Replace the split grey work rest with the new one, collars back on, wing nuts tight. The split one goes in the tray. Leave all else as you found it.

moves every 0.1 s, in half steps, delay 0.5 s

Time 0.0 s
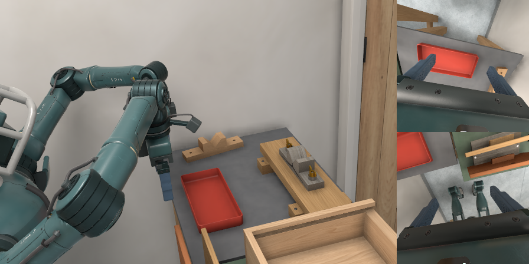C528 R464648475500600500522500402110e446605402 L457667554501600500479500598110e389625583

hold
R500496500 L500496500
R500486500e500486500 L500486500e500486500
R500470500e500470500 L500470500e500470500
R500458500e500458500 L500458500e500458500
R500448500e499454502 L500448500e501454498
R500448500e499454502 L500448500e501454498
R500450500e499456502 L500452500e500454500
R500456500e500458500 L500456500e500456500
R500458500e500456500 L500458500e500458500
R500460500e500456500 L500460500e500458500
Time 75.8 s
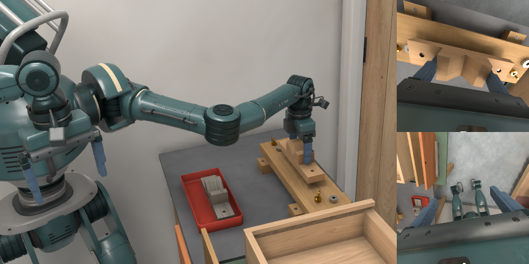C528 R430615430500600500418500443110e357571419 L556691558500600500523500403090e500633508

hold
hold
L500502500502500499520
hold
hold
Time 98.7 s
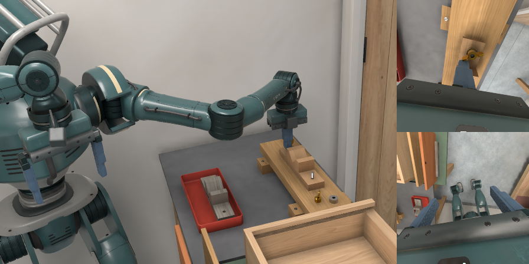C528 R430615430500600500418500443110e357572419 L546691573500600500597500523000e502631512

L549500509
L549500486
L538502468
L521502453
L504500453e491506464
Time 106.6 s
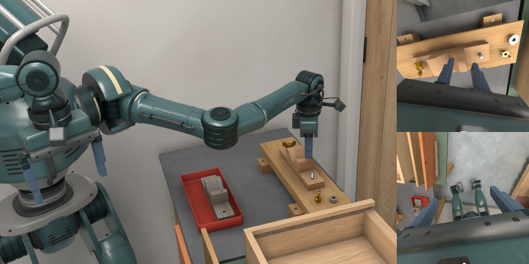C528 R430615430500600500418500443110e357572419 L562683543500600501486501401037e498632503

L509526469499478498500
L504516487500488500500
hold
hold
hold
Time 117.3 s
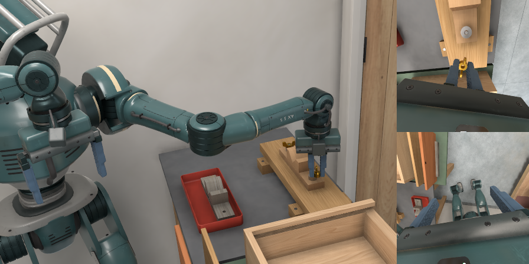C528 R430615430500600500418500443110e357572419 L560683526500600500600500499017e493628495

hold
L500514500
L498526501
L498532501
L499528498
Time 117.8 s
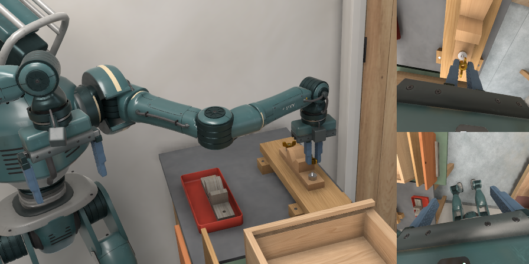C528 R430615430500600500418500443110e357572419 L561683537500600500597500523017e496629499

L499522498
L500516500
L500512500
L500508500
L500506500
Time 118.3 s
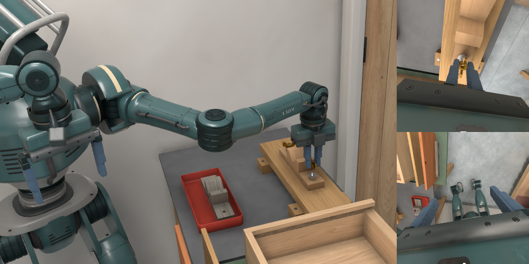C528 R430615430500600500418500443110e357572419 L560688537500600500597500522017e496632499

L500506500
hold
hold
L500502500
L500504500500502500500
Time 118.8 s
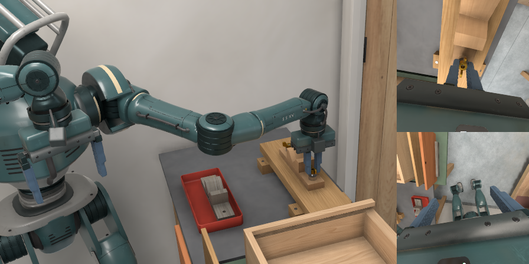C528 R430615430500600500418500443110e357572419 L560692537500600500597500522017e495633499

L500504500500520500500
L500504500500546500500
L500504500500576500500
L500504500500596500500
L500504500500608500500
L500504500500610500500
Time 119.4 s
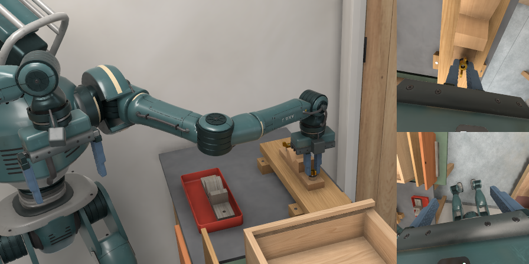C528 R430615430500600500418500443110e357572419 L560692537500600500598500517017e495633499

L500504500501610502500
L500504500501606502500e496518502
L500504500500590500500
L500504500500566500500
L500498500500536500500
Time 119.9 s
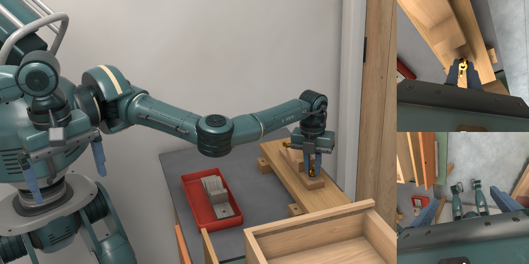C528 R430615430500600500418500443110e357572419 L560693537500600500580500440017e495635499

L500494500500514500500
L500492500
hold
hold
L500492500500500500510
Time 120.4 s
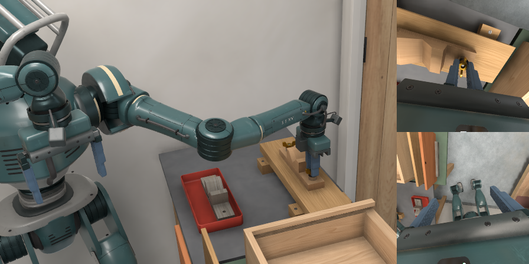C528 R430615430500600500418500443110e357572419 L560693537500600500524500403017e495637500

hold
L498498501
hold
L500496500
L500482500
L500472500500500500473
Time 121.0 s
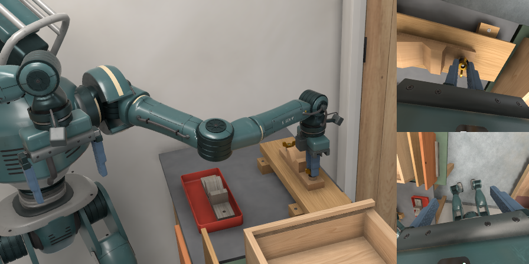C528 R430615430500600500418500443110e357572419 L561691537501600500523500403027e495637500

L500472500
L498480505
L496490518
L494500528
L494506528
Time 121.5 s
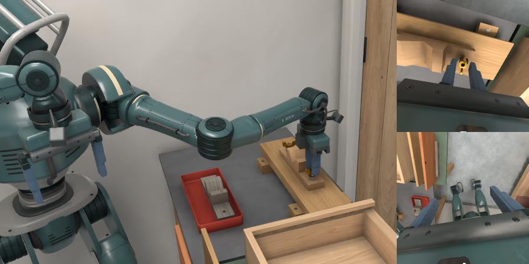C528 R430615430500600500418500443110e357572419 L560689537500600500523500403027e495635499

L496512518
L497518508
L504520503
L515514504
L527506500
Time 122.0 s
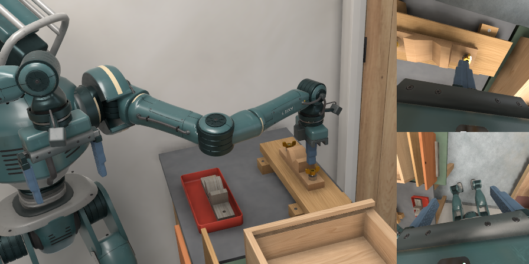C528 R430615430500600500418500443110e357572419 L560686541500600500523500403000e496634501

L537502488
L534502470
L520500456
L502500450
L482500451
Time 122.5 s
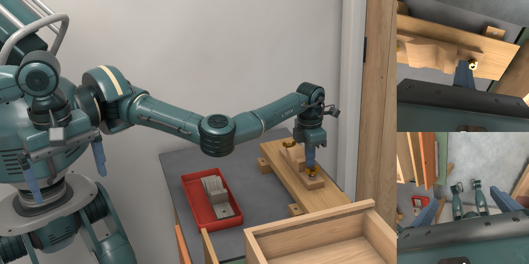C528 R430615430500600500418500443110e357572419 L561690543500600500523500403000e498635504

L464500464
L451500482
L449500505
L457500526
L472500543
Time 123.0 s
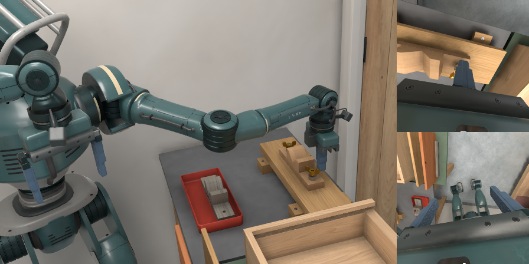C528 R430615430500600500418500443110e357572419 L566690534500600500523500403000e496635501

L490502552
L510500551
L531500543
L544500525
L551502503
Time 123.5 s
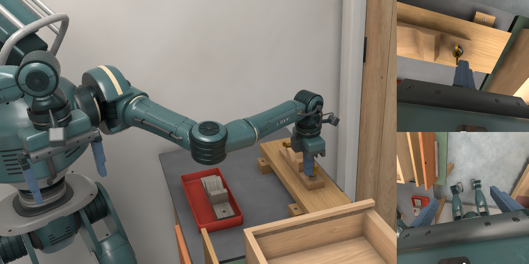C528 R430615430500600500418500443110e357572419 L555690534501600500523500403000e491636494

L546500481
L535500462
L518500451
L498500447
L477502454e475510459
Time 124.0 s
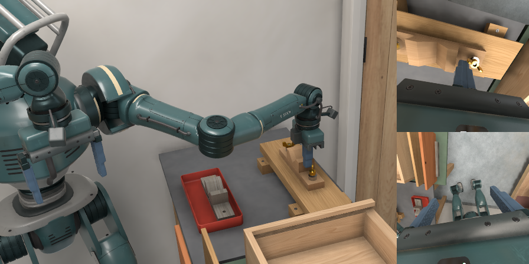C528 R430615430500600500418500443110e357572419 L561690543500600500523500403000e498635504

L460500469
L452500488
L451500509
L459502530
L474502547
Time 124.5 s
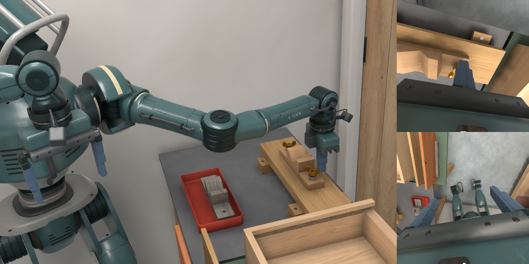C528 R430615430500600500418500443110e357572419 L566690533500600500523500403000e496635501

L495500552
L515500553
L534500537
L546500520
L550500497
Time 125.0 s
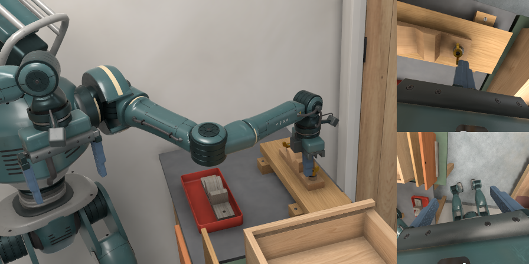C528 R430615430500600500418500443110e357572419 L555690534501600500523500403000e491637494

L547502478
L532502461
L512500449
L492500448
L473500455
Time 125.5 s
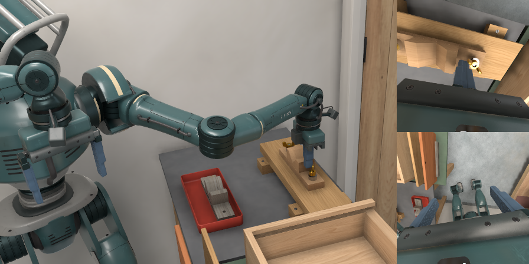C528 R430615430500600500418500443110e357572419 L561690543500600500523500403000e498636505

L458500474
L449500492
L451500514
L462500535
L480502548
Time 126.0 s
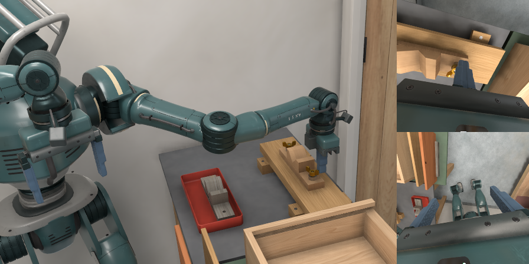C528 R430615430500600500418500443110e357572419 L565691533500600500523500403000e496635500

L499502552
L520500548
L538500535
L548500516
L551500495
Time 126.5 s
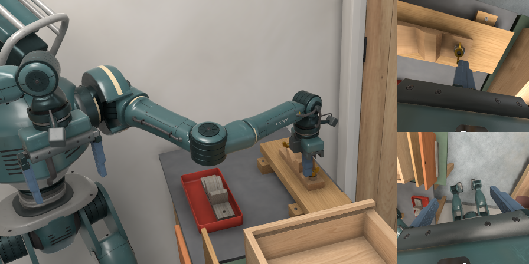C528 R430615430500600500418500443110e357572419 L555691535501600500523499403000e491637494

L543500474
L528500457
L508500449
L489502447e478508466
L470502457
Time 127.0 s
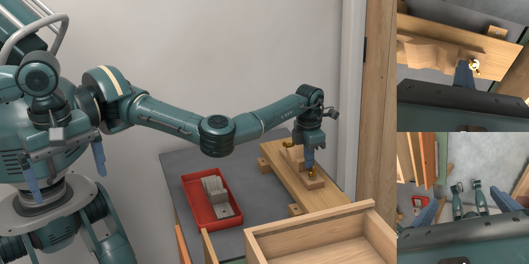C528 R430615430500600500418500443110e357572419 L562691543500600500523500403000e498635505

L453500479
L456500497
L467500510
L482500513
L491500509
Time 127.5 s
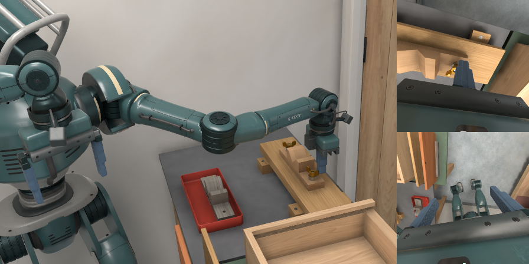C528 R430615430500600500418500443110e357572419 L565691532500600500523500403000e495636500

hold
hold
hold
L504490498
L508480498
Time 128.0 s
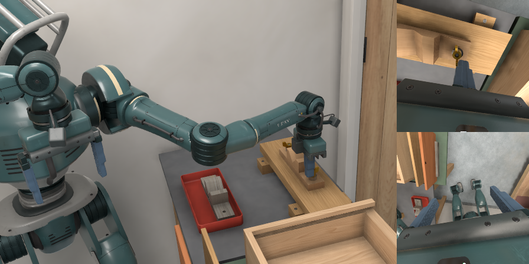C528 R430615430500600500418500443110e357572419 L557691532501600500523500403000e491637495

L512476505500498500500
L512482514500494500533
L513490521500492500500
L512498519500492500500
L509506513500494500500
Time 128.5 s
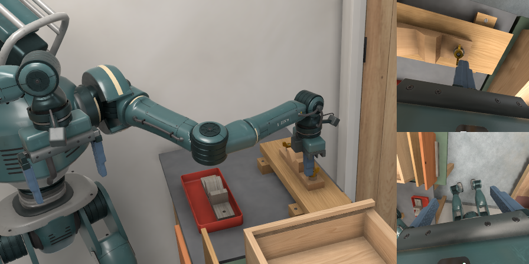C528 R430615430500600500418500443110e357572419 L557689532500600500523500403000e492636495

L504512509500494500500
L502518504
L500522500
L500524500
L500522500
